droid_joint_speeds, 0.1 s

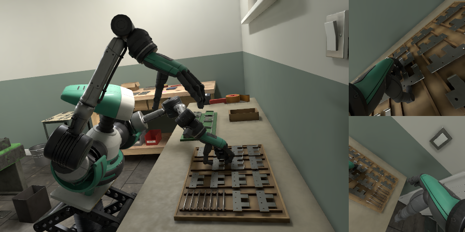R joints 159 49 -77 64 -93 110 -164, 554 -350 1174, -1 0 -100, 100 0 -1, 96, tips 15 -12 123, 21 106 124, 4 106 125, -13 107 122, -28 104 102. L joints 132 13 -92 88 69 -82 78, 624 -68 862, 4 -1 -100, -100 0 -4, 26, tips 16 -18 107, 16 -75 108, 6 -44 73, -10 -40 65, -21 -39 59. Torso joints 60. Base. Camera 685 -961 1304, -22 94 -25, 97 20 -13

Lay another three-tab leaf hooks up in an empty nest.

[0.00, 0.00, 0.00, 0.00, 0.00, 0.00, 0.00, 0.00, 0.000, 0.000, 0.000, 0.000, 0.000, 0.000, 0.000, 0.000, 0.000, 0.000, 0.000, 0.000, 0.000, 0.000, 0.000, 0.04, -0.01, 0.06, -0.05, 0.05, -0.05, -0.06, 0.89, 0.000, 0.000, 0.000, 0.000, 0.000, 0.000, 0.000, -0.001, -0.011, 0.000, 0.000, -0.010, 0.000, 0.000, 0.000, 0.000, 0.000, 0.000, 0.00]
